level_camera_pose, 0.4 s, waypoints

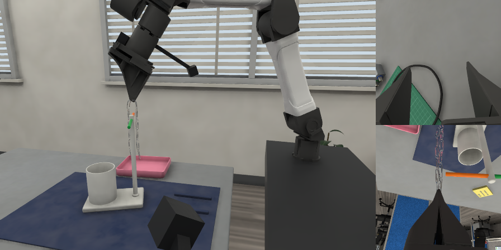R -127 75 564, -53 85 -5, 9 -1 -100, 0. L -83 221 96, -67 65 36, 73 47 50, 75. Camera 1106, 0 24 97, 100 -1 0
R468519391447585495509499400000 L479555274433565536573547550075

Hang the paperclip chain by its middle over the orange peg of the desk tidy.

R470520385447585495508499400000
